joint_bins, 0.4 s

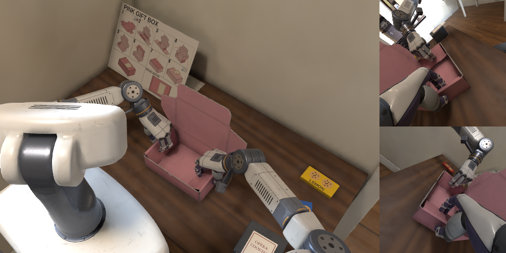R joints 62 20 -90 85 90 -44 -40, 469 75 815, -1 7 -100, -8 99 7, 37, tips 15 22 124, 23 74 126, 6 75 125, -10 40 64, -22 39 58. L joints 19 54 -31 94 94 -71 -73, 450 283 811, 0 -6 -100, -8 99 -6, 12, tips 13 -34 123, 22 -61 125, 5 -61 124, -11 -44 56, -22 -42 51. Torso joints 724. Base. Camera -14 -301 1866, 45 42 -79, 67 -74 -1

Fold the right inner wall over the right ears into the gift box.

129 131 128 130 126 127 128 46 127 129 128 128 126 127 128 126 128 128 128 127 128 128 128 128 128 128 128 128 128 128 0 127 129 129 128 128 128 128 128 128 128 128 128 128 128 128 128 128 128 128
